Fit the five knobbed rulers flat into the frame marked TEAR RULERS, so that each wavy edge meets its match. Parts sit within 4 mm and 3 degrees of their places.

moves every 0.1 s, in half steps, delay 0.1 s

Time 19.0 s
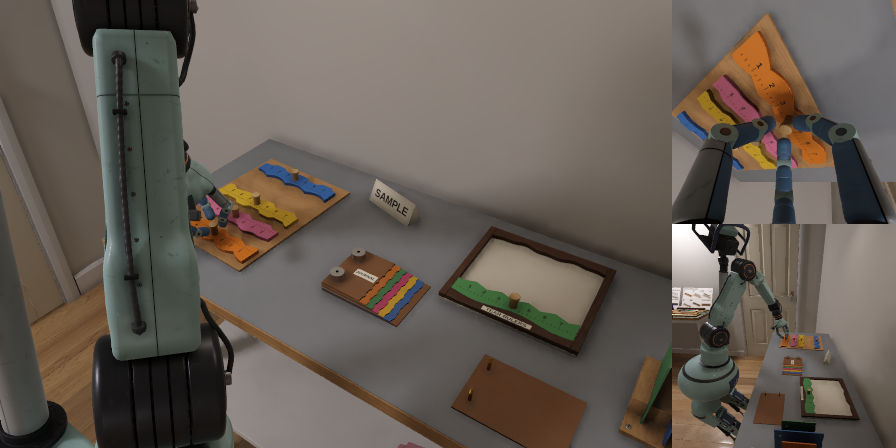C536 R436655464522594526403517519022t500481647i517510647m484509647e450535391

R500512500t500505500i495498500m505497500
Rt500505500i495497500m500500499
Rt500500499i495497500
R500500500t500504498i496497498m507496497
Rt500509495i490494493m515492493
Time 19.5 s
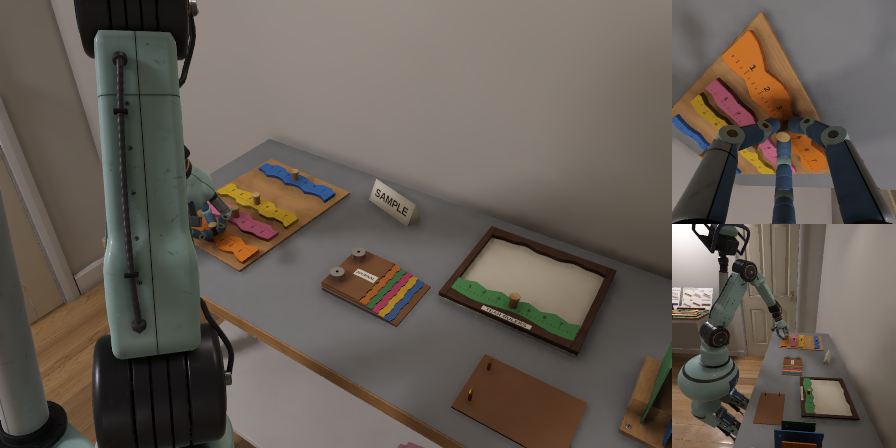C536 R436657464521594526403517519014t500486647i511507647m485508647e449536392

Rt500511495i489494492m517490492
Rm514492492
Rt500510495m513491492
R500494500i489495493m514491492
R500486500i488495493
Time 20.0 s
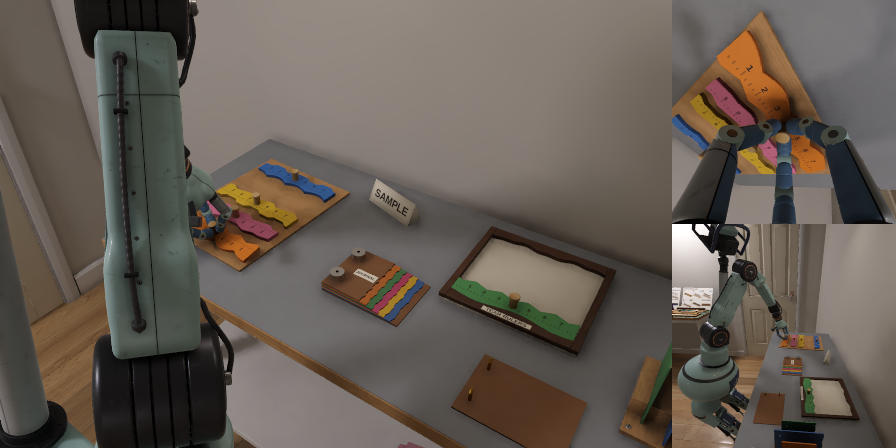C536 R436657464521594526403517519009t500488646i510506645m489507646e450536392

R500470500t500511495
R503454499502502501500m515490491
R515440500504512506500i487494493
R535432501507526512500t500511494m515489490
R568430501514544522500i486493492m516489490
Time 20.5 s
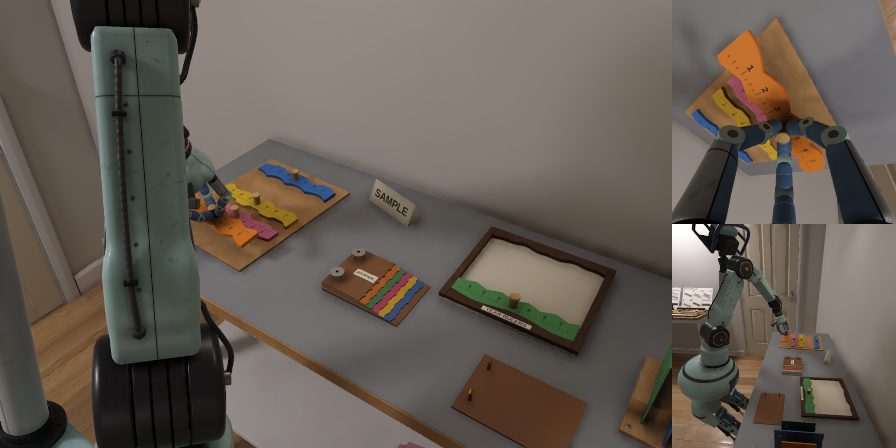C536 R438645465520594527404513526009t500488646i510506645m489507646e452532386

R595430500520560529500
R614440496522568532500t500512494
R628454491522572532500t500513493i484492490m518487488
R631472488521572532500
R631486484518572528500
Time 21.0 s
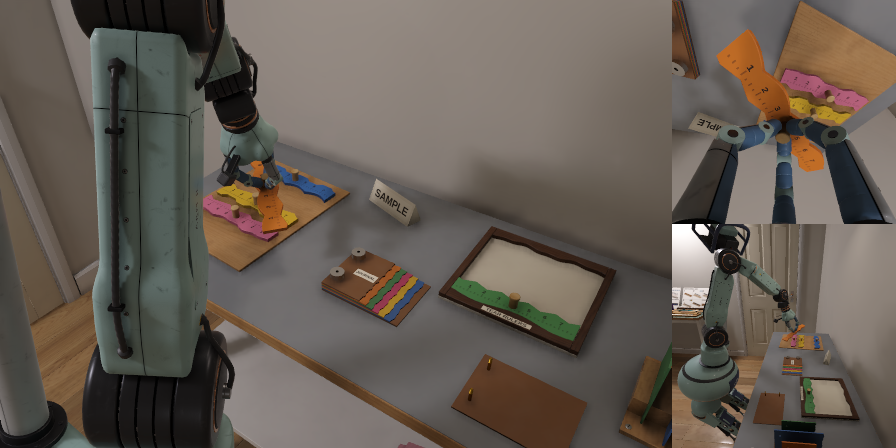C536 R467630464511593535436480574008t500488646i510506645m489507646e463526369

R633494480517574525500
R631498475514574522500
R632500469510576520500
R631500466507576519500
R630502462502576519500
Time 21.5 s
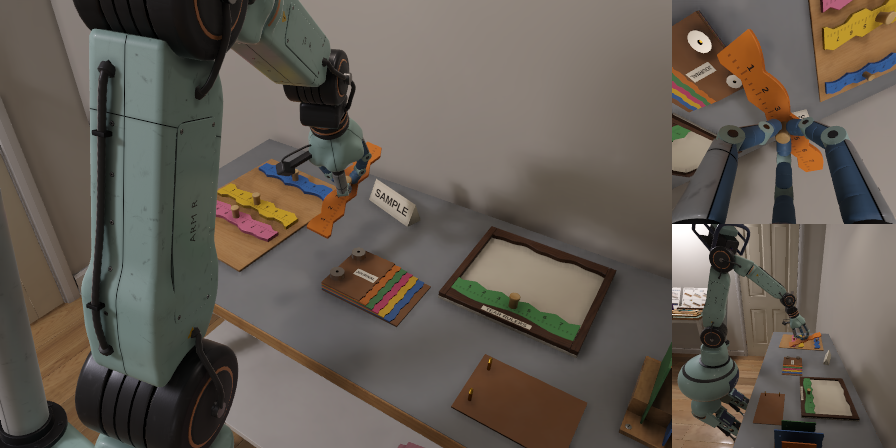C536 R503628457516591538504460592008t500488646i510506645m488507646e466525364

R630502459499576522500
R629502454492576523500
R627508449484576525500
R627522445480578528500
R626536442478578527500
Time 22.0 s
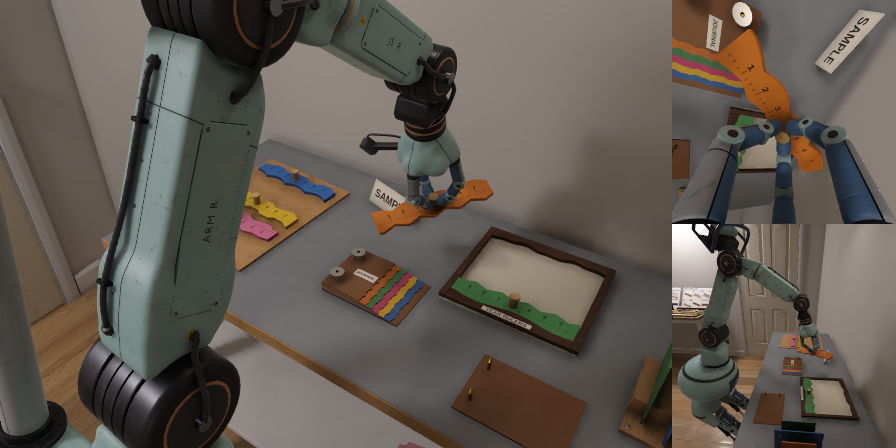C536 R539630444516597520572475565008t500488646i510506645m488507646e476529371

R624548438475578526500
R615556437474578523500
R595562443475572521500
R572562454476558518500
R544556472482538511500t499513493i484493491m518487488
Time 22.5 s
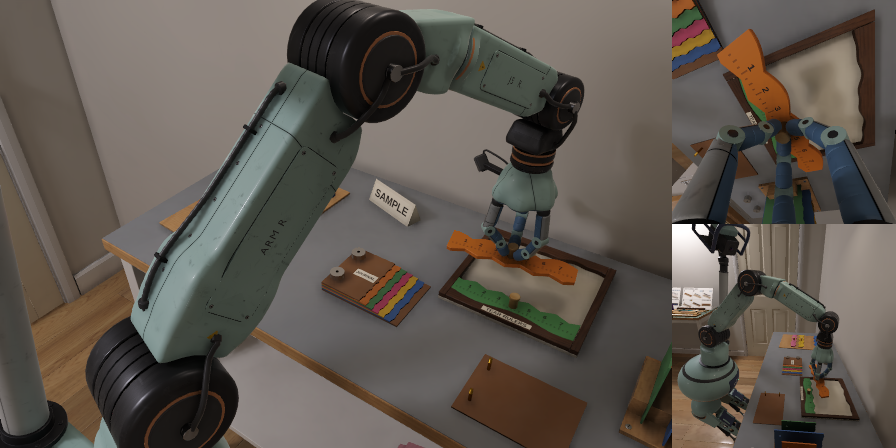C536 R568644427496600493600505503008t500488646i510506645m488507646e503547383

R521546488489518506500
R507530494495506502500
R501516498
hold
R499502502
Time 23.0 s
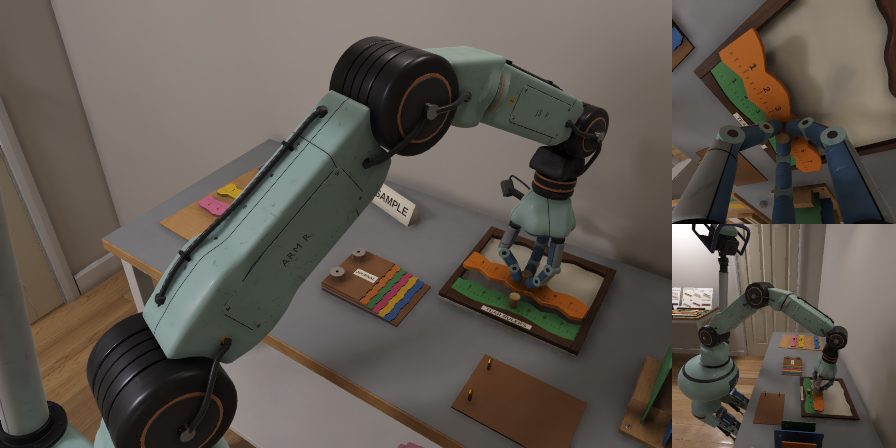C536 R573653424490598486599509490008t500488646i509506645m488506646e512558387

hold
hold
R498502499503494499500
R499506497505488498500
R499506497504490500500
R500504500504496502500
